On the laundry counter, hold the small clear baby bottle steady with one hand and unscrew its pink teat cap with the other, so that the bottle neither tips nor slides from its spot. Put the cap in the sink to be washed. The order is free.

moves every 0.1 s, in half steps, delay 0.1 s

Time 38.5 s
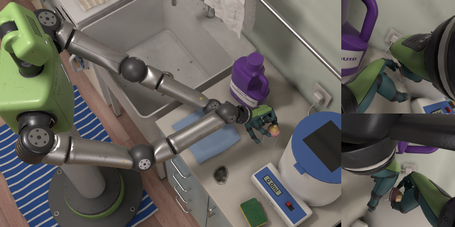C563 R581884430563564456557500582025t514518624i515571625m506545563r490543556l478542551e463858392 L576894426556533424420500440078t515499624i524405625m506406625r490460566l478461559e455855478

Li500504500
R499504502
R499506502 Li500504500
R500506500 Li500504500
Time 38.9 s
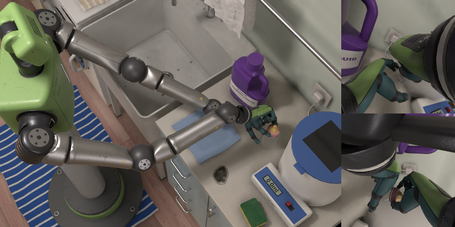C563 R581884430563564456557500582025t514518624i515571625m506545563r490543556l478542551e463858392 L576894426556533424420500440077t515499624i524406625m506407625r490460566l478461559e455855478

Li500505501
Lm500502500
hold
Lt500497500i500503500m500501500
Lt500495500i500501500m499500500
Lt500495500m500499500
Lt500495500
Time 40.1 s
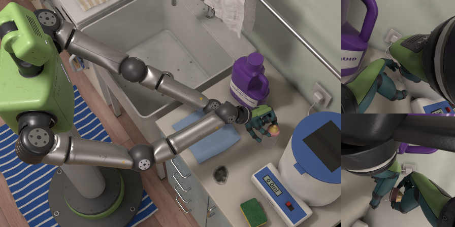C563 R581884430563564456557500582025t513518624i514571625m506545563r490543556l478542551e463858392 L576894426556533424420500440069t516490624i524405625m506406625r490460566l478461559e455855478

Lt500497500
Rt505528493i504477493 Lt500497500
hold
Lt500498500
Lt500498500
Lt500498500
Lt500498500
Lt500498500
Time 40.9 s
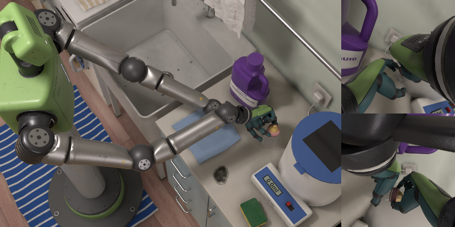C563 R581884430563564456557500582025t514518624i515571625m506545563r490543556l478542551e463858392 L576894426556533424420500440062t515483624i524405625m506406625r490460566l478461559e455855478

hold
Lt500498500
hold
hold
Rt506528493 Lt500498500
hold
hold
Lt500499500
Lt500499500
hold
Lt500498500
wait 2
Lt499499500
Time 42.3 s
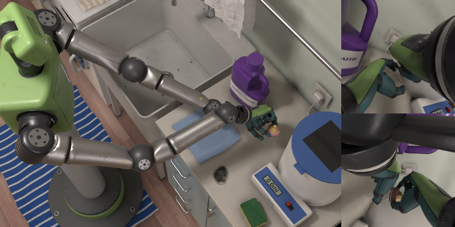C563 R581884430563564456557500582025t514518624i516571625m506545563r490543556l478542551e463858392 L576894426556533424420500440056t515477625i524405625m506406625r490460566l478461559e455855478

Lt499499500
Lt500498500
Lt500498500
hold
Lt500498500
Lt500498500
hold
Lt500498500
hold
Lt500498500
hold
Rt507528493i503478493 Lt500498500
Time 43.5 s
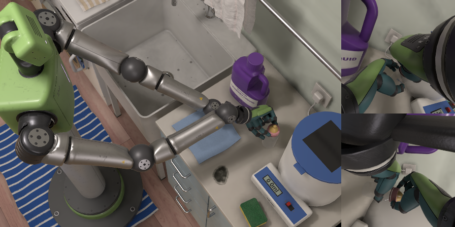C563 R581884430563564456557500582025t514518624i516571625m506545563r490543556l478542551e463858392 L576894426556533424420500440051t515471624i524405625m506406625r490460566l478461559e455855478

hold
Lt500498500
hold
Lt499498500
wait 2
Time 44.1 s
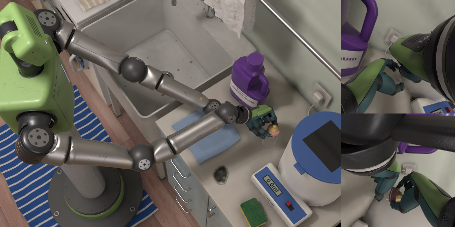C563 R581884430563564456557500582025t516518624i516571625m506545563r490543556l478542551e463858392 L576894426556533424420500440048t515469625i524405625m506406625r490460566l478461559e455855478

Lt500499500
hold
Lt500498500
Lt500499499i500504501m500503500
Lt501488495i500510501m500508500r500500498l501500498
Lt503478491i499516501m500514499r500500497
Lt503476490i499517500m500514498l501500497
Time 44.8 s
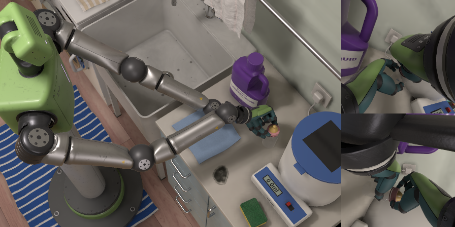C563 R581884430563564456557500582025t516518624i516571625m506545563r490543556l478542551e463858392 L576894426556533424420500440044t515466623i524406625m506408625r490459565l479461558e455855478

Lt503478491m500514499r500500497
Lm500513499r500500497l500500498
Ll500500498
Lr500500497l500500498
hold
Lr500499497l500499498
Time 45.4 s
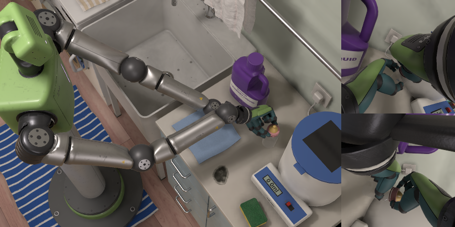C563 R581884430563564456557500582025t516518624i516570625m506545563r490543556l478542551e463858392 L576894426556533424420500440043t515466623i524407625m506409625r491460560l479461554e455855478

hold
hold
Lr499499499l500499498
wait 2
Rt505530492i502476493 Lr500499499
R500504500502496501500t505531491i502476492
R498504499502490501500
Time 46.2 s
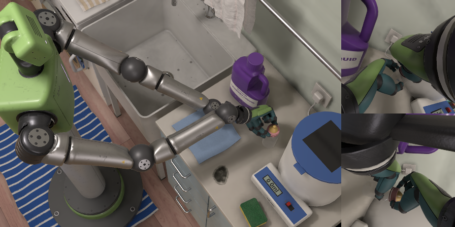C563 R581884430563564456557500582025t516518624i516570625m506545563r490543556l478542551e463858392 L576894426556533424420500440043t515466623i524407625m506409625r490458557l478459551e455855478

R498502499500484500500
R498500499501478498500t505530492
R497500497501472498500
R495500496500468500500
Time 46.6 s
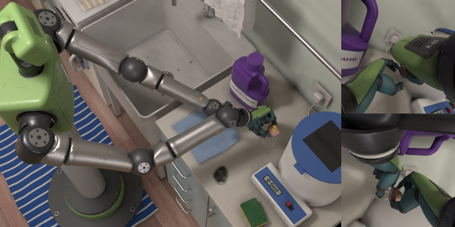C563 R580884429567564463548501588024t517519624i514571625m506545563r490543556l478542551e463858388 L576894426557533424420500440043t515466623i524407625m506409625r490458556l478459551e455855478

R495502496502464501500t502529492
R498502496503462500500
R498502496503462500500
R497500495503464500500
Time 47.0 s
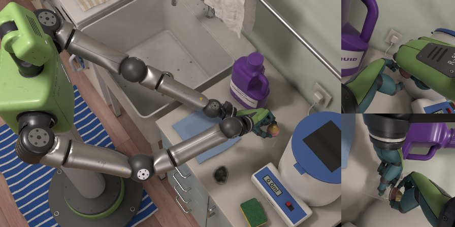C563 R580884429574564480525501597024t518519624i514571625m506545563r490543556l478542551e463857382 L576894426557533425420500440043t515466623i524408625m506409625r490458556l478459551e455855478

R497500495503464500500t501529492i504474492
R498500496503466500500
R498500499503468500500
R498500499502474501500
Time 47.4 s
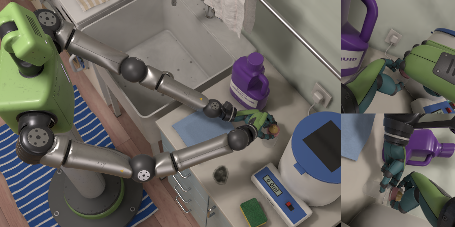C563 R580884428577564499501501600024t516519624i514571625m506545563r490543556l478542551e465853381 L576894426557533424420500440043t515466623i524407625m506409625r490457556l478459551e455855478

R498498499500480500500
R499498502500488500500
R500498503503492500500
hold
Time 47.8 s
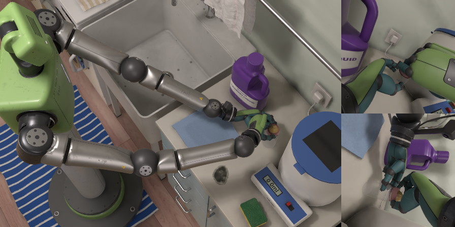C563 R580884427576564510486501599024t516519624i514571625m506545563r490543556l478542551e467848384 L576894426557533424420500440043t515466623i524407625m506409625r490457556l478459551e455855478

hold
R497498503
hold
hold
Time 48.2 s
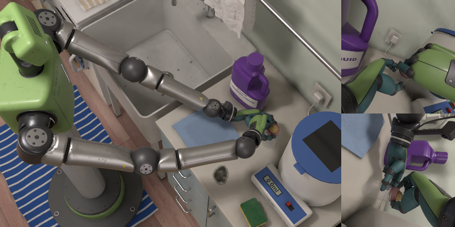C563 R580884427576564512484500599024t516519624i514571625m506545563r490543556l478542551e467847385 L576894426557533424420500440043t515466623i524407625m506409625r490458556l478459551e455855478

R500500503t501522495i503480495
R502500501t500508499i501493499
R502498501500502500500t500499500i500501500 Lt503479492i499515501
R503498500i500501500
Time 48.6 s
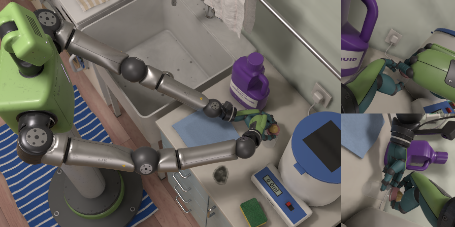C563 R580884427576564512484500599026t515518624i514572625m506545563r490543556l478542551e467847385 L576894426556533424420500440043t516466623i524407625m506409625r490458556l478459551e455855478

R504500498500504500500t501499500i500502500
R503500500500504500500t501499500i500502500
R501502498499508502500t500496500i500506500m500500502r500499501l500499501
R503502497499514502500t499492500i500510500m500499506r500499502 L500500500t500479491m500511499
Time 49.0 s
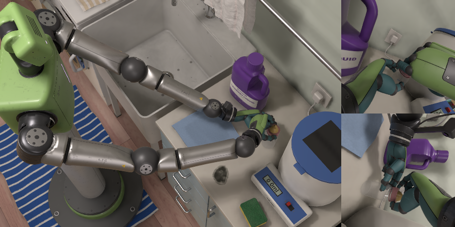C563 R580884427576564510487500599030t516515624i514575625m506545563r490543556l478542551e467848385 L576894426556533424420500440043t516467624i524408626m506410625r490457556l478459551e455855478

R503502500500526500500m500498507r500498506l500499504 Lt500477491i499515500m500511499
R502502504500536500500t500497500m500499507r500499504l501499504
R499500507500542500500t500501500i501501500m500500505r500499506l501499506
R501500508500546500500m500501504r500499505
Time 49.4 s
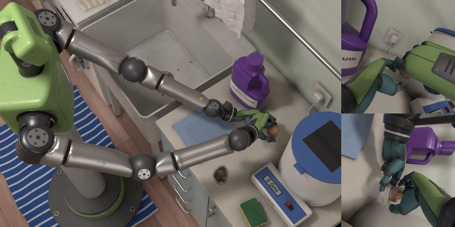C563 R581884427576564493508501600040t515508624i514584625m506543571r490541561l478540555e465853382 L576894425556533424420500441042t514467624i524408626m506410625r490458556l478459551e455855478

R502502507500548500500r500499503l500499504e496510505
R503500508500546500500m500500501r500500502l500500502
R503498505501544498500
R503498505501542498500 Lt503477491i499514500
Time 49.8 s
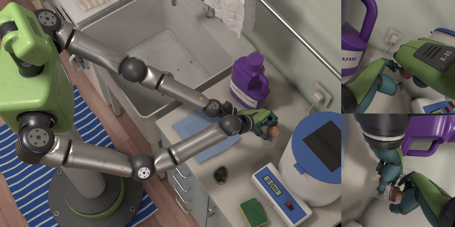C563 R581884428570564469541500591039t515510624i515584626m506544574r490540565l478539559e464856383 L576894425556533424420500441043t514467624i524408626m506410625r490457556l478459551e455855478

R503500503500532500500
R502500501500520500500
hold
hold
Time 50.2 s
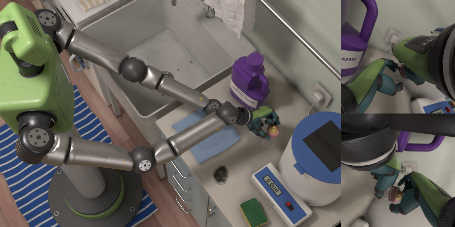C563 R581884428562564456558500581039t515510624i515584626m506544574r490541566l478539560e464856389 L576894426556533424420500441043t514467624i524408625m506410625r490458556l478459551e455855478

hold
R500500500500502500500t500502500i500498500
R497500500t500505500i500495500
R497500500500502500500
Rt500504500i500495500
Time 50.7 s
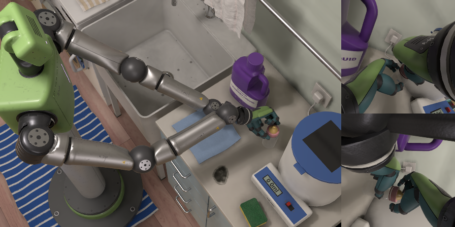C563 R581884428562564455559500581036t515512624i515581626m506544574r490541566l478539560e464856390 L576894426556533424420500441043t514467624i524408625m506410625r490458556l478459551e455855478

R499500502t500504500i500495500
Ri500495500
R500500500500496500500t500504500i500494500
R500500500500490500500t500504500i500499500
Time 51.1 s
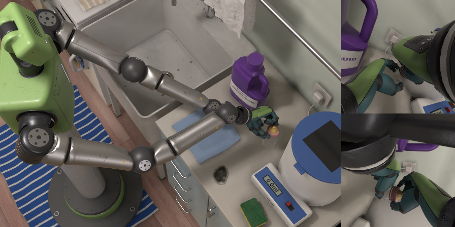C563 R581884428562564455559500580028t515516624i515576626m506544574r490541566l478539560e464857390 L576894426556533424420500441043t514467624i524408625m506410625r490457556l478459551e455855478

R498502499500480500500t500503499i500496499 Lt504478492
R497502495499470502500t501509499i501490498m500500498r500500498l501500498
R497500495499462502500t501515497i502483496m500500497r500500497
R497500495500458500500t501517497i502483496m500500497l501500497
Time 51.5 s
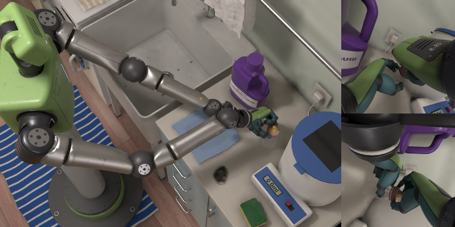C563 R580884428567564463548500588026t515518624i515574625m506544573r490541565l479539559e463857385 L576894426556533424420500440043t515467624i524408625m506410625r490458556l478459551e455855478

R497500495501458498500t501518497i502482496m500500497r500500497
R498500493502458501500m500500497r500500497l500500498
R500500494502458501500m500500497r500500497l500500498
R500500494500458500500m500500497r500500497l500500498
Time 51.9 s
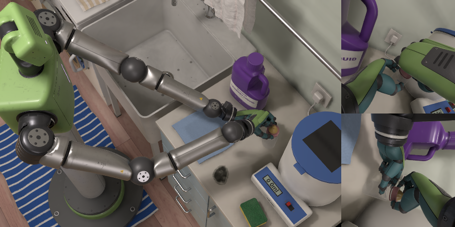C563 R580884427575564485519501598025t514518624i515573625m506544569r490540562l479539556e464855379 L576894426556533424420500440043t515467624i524409625m506411625r490457556l478459551e455855478

R498498496500460500500
R500498497501464498500m500500497r500501497l500501498
R500498500501474498500
R499498502500484500500
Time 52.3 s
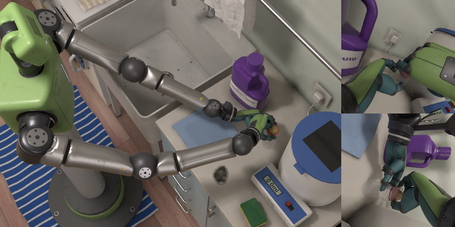C563 R580884427576564507491500600025t514518624i515573625m506544566r490541559l479540554e467849382 L576894426556533424420500440043t515467624i524409625m506411625r490457556l478459551e455855478

Ri502483496m500501498r499501499l500501498
hold
R500500500
Rt503518496r500501499
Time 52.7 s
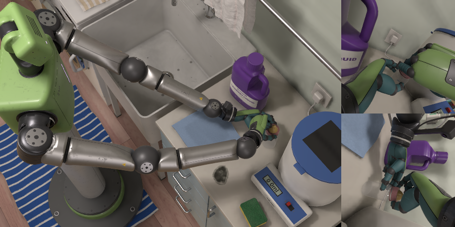C563 R580884427576564512484501599026t514518624i515572625m506545563r490542557l478541551e468845385 L576894426556533424420500440043t516467624i524409625m506411625r490458556l478459551e455855478

Rt502513498i501488498
Rt500505499i500496499
Rt500499500i500501500r500499501 Lt502477491i499513500
R501500498t500499500i500501500
R501500498500502500500t500499500i500502500
R501500498500508500500t500498500i500502500
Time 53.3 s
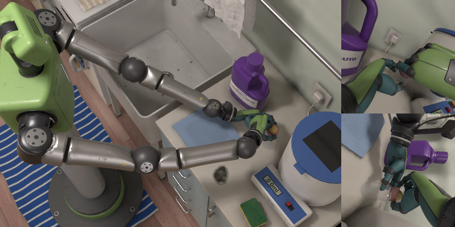C563 R580884427576564512484501599029t514516624i515574625m506545563r490542557l478541551e468845385 L576894426556533424420500440043t515467624i524408625m506410625r490458556l478459551e455855478

R501500498500514500500t500495500i500506500m500500502r500500501l500499501
R500502500500524500500t501493500i500508500m500499506r500500503l500499503
R500502503500536500500t501496500i500507500m500500506r500499503
R500502506500544500500m500500506r500499507l501499505
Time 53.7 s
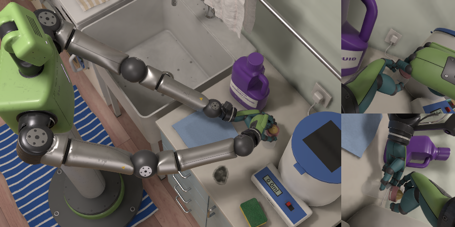C563 R581884427577564504495500600036t514511624i515580625m506544565r490541558l478540552e466850382 L576894425556533424420500441043t515467624i524408625m506410625r490457556l478459551e455855478

R501500508500548500500m500500505
R501500508500552500500m500499504l500500503
R503500508500552500500r500500502l500500502e500504518
R505498507501548498500m500500502l500500502
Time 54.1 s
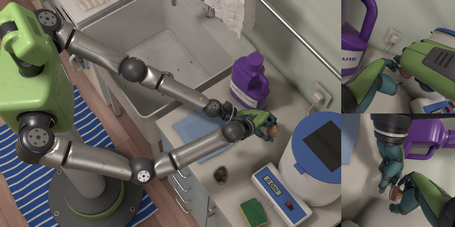C563 R581884427573564478529501596039t515509624i515583625m506544573r490540565l479539557e464855379 L576894426556533424420500441043t515467624i524408625m506410625r490458556l478459551e455855478

R505498504501542498500m500500501
R502500504500530500500
R502500501500518500500
R501500498500510500500
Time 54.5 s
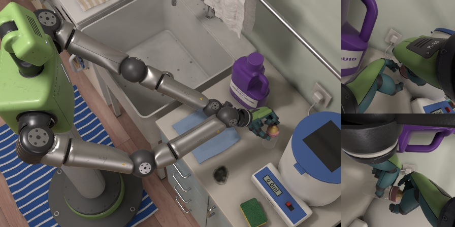C563 R581884428564564458555500584039t515509624i515584625m506543574r490540566l478539559e464855386 L576894426556533424420500441043t515467624i524408625m506410625r490457556l478459551e455855478

hold
hold
Lt502478492
Rt500503500i500497500
Rt500505500i500495500
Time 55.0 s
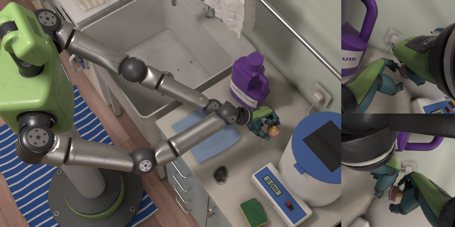C563 R581884428562564455559500581039t515510624i515583625m506543574r490540566l478539559e465855388 L576894426556533424420500441043t515467624i524408625m506410625r490457556l478459551e455855478

R500502500500502500500i500495500
Rt500504500i500495500
Rt500504500i500495500
Ri500495500
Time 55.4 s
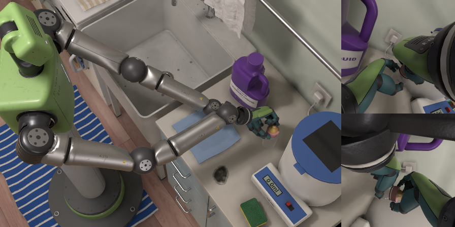C563 R581884428562564455559500581030t515515624i515577625m506543574r490540566l478539559e465855388 L576894426556533424420500441043t515467624i524409625m506411625r490457556l478459551e455855478

Rt500504500i500495500
R498500499500496500500t500504500i500501500
R498500499500490500500t500501500i500499500
R498500496500480500500t501506499i501492499m500500499r500500499
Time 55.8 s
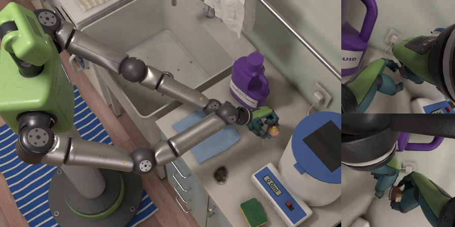C563 R581884428563564456558500582027t515518624i515576626m506543574r490540566l478539559e464855388 L576894426556533424420500441043t515467624i524409625m506411625r490457556l478459551e455855478

R497500497500472500500t501512498i502484497m500500497r500500497l501500497
R497500495500464500500t501516497i502481496
R497500495500458500500m500500497r500500497
R498500493500456500500t501517497i502481496m500500497r500500497l500500498
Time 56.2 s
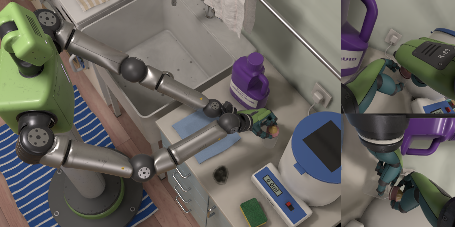C563 R581884427571564471538500593024t515519624i515573625m506543571r490540563l479540556e464855381 L576894426556533424420500441043t515468624i524409625m506411625r490457556l478459551e455855478

R498500493502456501500i502482496m500500497l500500498
R498500493502456501500m500500497r500500497l500501498
R498498493500456500500m500500497l501501498
R500498494500460500500m500500497r500501497l500501498
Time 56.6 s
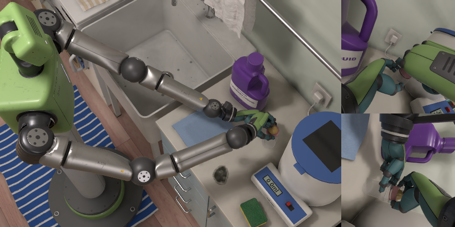C563 R581884427576564495507500600024t515519624i515573625m506543567r490540560l479540554e465852378 L576894425556533424420500441043t515468624i524409625m506411625r490458556l478459551e455855478

R500498497500466500500
R500498500500476500500m500501497l500501498
R500498500500484500500r500501499
hold
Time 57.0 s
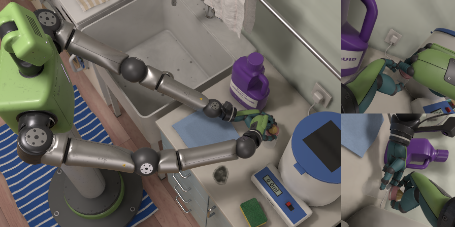C563 R581884427576564511485500599024t515519624i515573625m506544564r490541557l478541552e468846383 L576894426556533424420500440043t514468624i524409625m506411625r490457556l478459551e455855478

hold
Rm500501499r499501499
hold
Rt500513498i501486497
Rt500504499i500495499m500499501r501500500
Rt500499500i500501500
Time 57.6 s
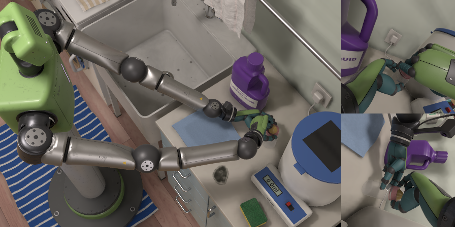C563 R581884427575564512483500599025t515519624i515573625m506545562r490542556l478542551e469843385 L576894426556533424420500440043t514468624i524409625m506411625r490457556l478459551e455855478

Rt500499500i500501500
R500500500500504500500t500499500i500502500
R502500501500508500500t500498500i500502500
R500500503500514500500t500495500i500506500m500500501r499499502l500499501 Lt504477492m500511499
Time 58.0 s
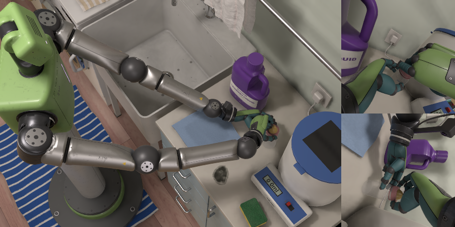C563 R581884427576564511485500599028t515517624i515576626m506544563r491542556l479542551e468844385 L576894426556533424420500440043t514468624i524409625m506411625r490457556l478459551e455855478

R500500503500524500500t500493500i500508500m500499506
R500502503500536500500m500499507r499499506l500498505
R500502506500544500500m500499507r500499504l500499504
R501502508500548500500m500500505
